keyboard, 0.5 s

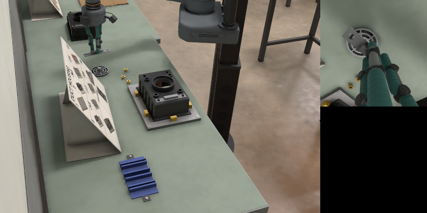R -266 892 1566, -1 100 -1, -46 0 89, 22. Base. Camera 998, 1 61 79, 100 -2 0

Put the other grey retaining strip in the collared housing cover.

> d97 r27 s60 e3 x10
